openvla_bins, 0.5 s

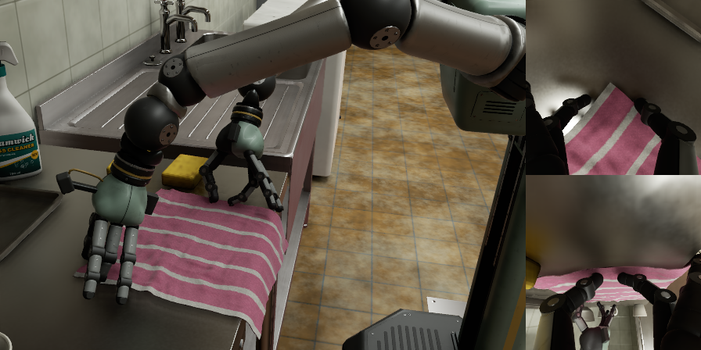R -70 43 1043, -24 96 -14, 94 20 -27, 18, tips 0 -23 142, 23 99 132, 0 13 142, -23 96 134. L -257 133 839, -42 88 20, -39 -38 84, 59, tips 0 38 144, 23 -102 129, 0 -39 147, -23 -102 129. Camera 529, 4 -89 -45

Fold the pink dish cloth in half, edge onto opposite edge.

128 128 128 129 128 128 112 128 110 132 128 136 121 128 147 133 128 135 122 129 128 128 128 128 128 130 128 129 128 128 128 128 128 128 128 128 128 128
